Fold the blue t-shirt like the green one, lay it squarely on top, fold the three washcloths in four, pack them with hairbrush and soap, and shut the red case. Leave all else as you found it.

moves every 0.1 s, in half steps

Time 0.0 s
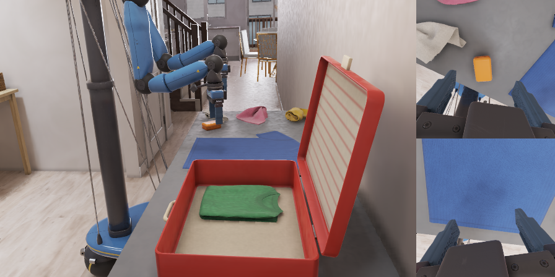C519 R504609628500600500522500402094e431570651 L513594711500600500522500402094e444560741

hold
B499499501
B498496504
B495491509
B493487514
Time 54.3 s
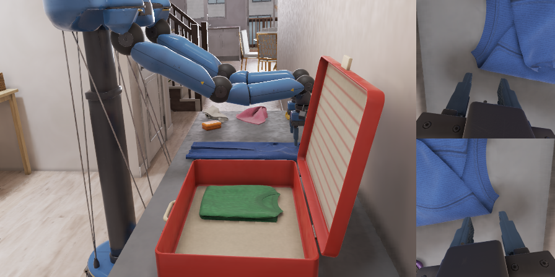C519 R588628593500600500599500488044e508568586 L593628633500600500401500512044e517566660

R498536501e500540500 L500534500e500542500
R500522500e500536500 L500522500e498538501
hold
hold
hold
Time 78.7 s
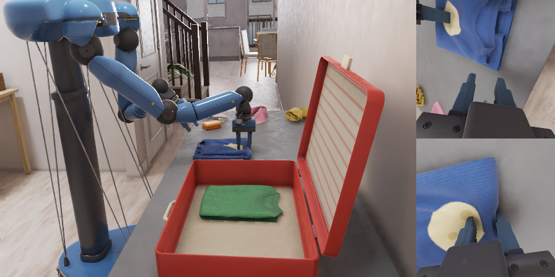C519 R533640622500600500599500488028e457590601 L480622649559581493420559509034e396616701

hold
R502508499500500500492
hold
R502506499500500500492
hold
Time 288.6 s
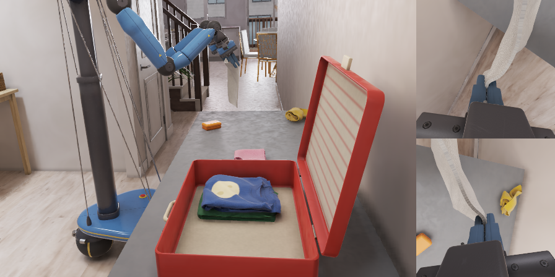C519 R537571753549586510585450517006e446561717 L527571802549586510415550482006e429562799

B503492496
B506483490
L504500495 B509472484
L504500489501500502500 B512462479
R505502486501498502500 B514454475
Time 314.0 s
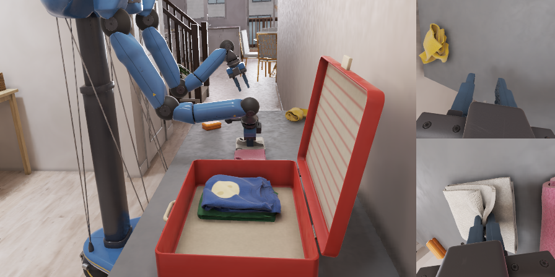C519 R540637630506584554490554416008e457587606 L545598735537593495408537511036e460591724

R500500500500500500497
R500500500500500500497
R500500500500500500497
R498500501500500500497
R498500501500500500497
R500498500500500500497
R500498500500500500497
R500500500500500500497
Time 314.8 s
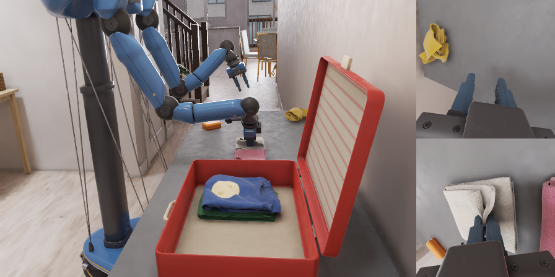C519 R540637630506584553490554416008e457587606 L545598735537593495408537511036e460591724

R500500500500500500497
R500498500497500500532
R500494500493500500500
R499492498487500502500
R501490494480500503500
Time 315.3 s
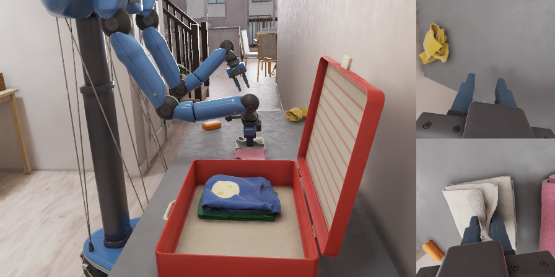C519 R540636629505588546490547412028e457587607 L545598735537593495408537511036e460591724

R499492488477500502500
R497496482475500503500
R497498475477500502500
R497494472478500501500
R497492472479502498500
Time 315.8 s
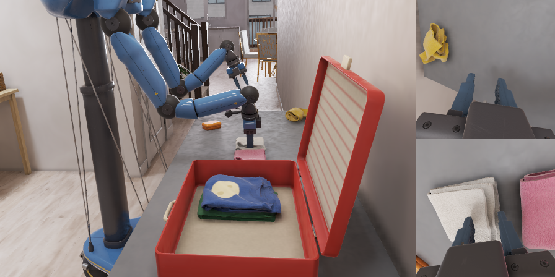C519 R540634623504597526489526404040e458587609 L545598735537593495408537511036e460591724

R497488472480502497500
R496486478485502496500
R499482488488500494500
R500480497491500492500
R502478499493502490500
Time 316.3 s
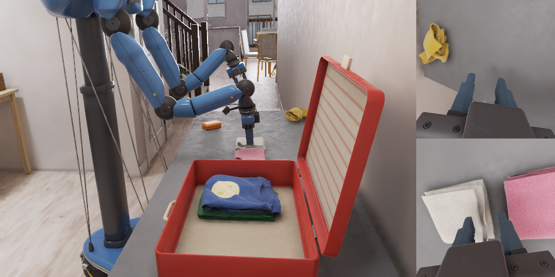C519 R539630619510599513489515402040e456588610 L545598735537593495408537511036e460591724

R502478499493502490500
R502476499493500490500
R502472499493500490500
R502468499494502492500
R502470499494502492500
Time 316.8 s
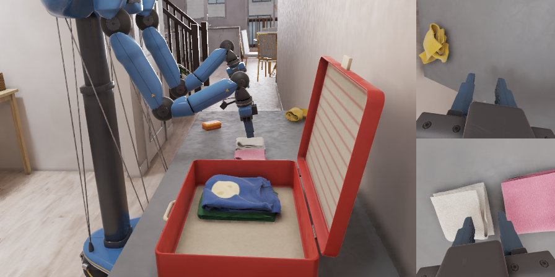C519 R540622619519598507488509401040e453589612 L545598735537593495408537511036e460591724

R502478499495500494500
R500486500496500498500
hold
hold
hold
B501503500
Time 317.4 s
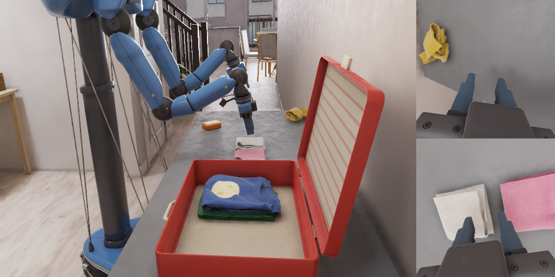C519 R540620619521598504488507401040e453589612 L545598735537593495408537511036e460591724

B505513500
B509526499
B513539499
B516549500
B519554500
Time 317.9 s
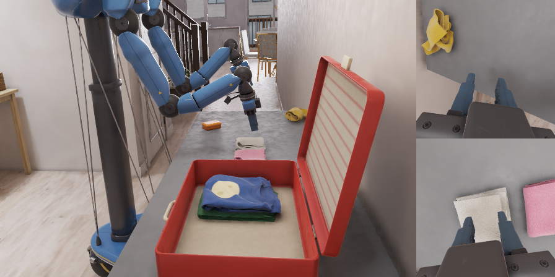C519 R547620634521598505488507401040e460589627 L552598750537593496408537511036e468591739

R501500504499500498500 B519555499
B518552499
L498496494502500499500 B515545499
B512536499
B508525500
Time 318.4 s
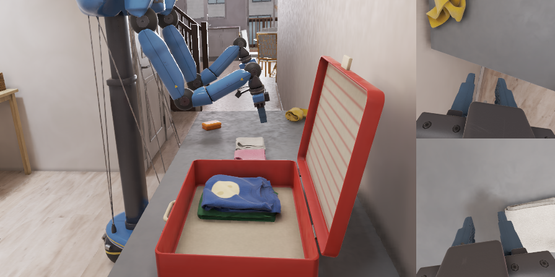C519 R560620660521598504488507401040e472589653 L565599776537593495408537511036e480591765

B504512500
hold
hold
R498498494
hold
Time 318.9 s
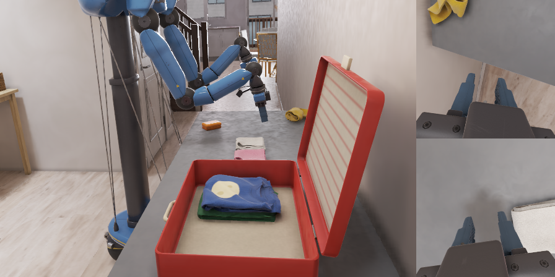C519 R561620662522598504488507401040e473589656 L566598777537593496408537512036e481591768

hold
R496490498499498498500 L501506492499496496494 B500500500
R489480486498496494500 L500510470498490491500
R481472471498494491500 L499512448499484486500
R478464467499494488500 L502514439500478480500
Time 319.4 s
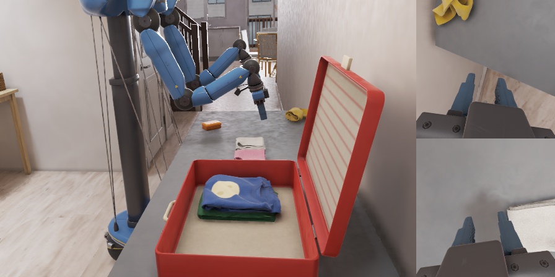C519 R559616659525597504491506401040e470590655 L567601772543590498410543504036e476593764

R476462468499492488500 L508520440499476478500
R479462471499492488500 L513522443497478480500
R478464474498492487500 L516524444497478480500
R477464472496492488500 L517524445497478480500
R477464472497492490500 L517522445499478478500
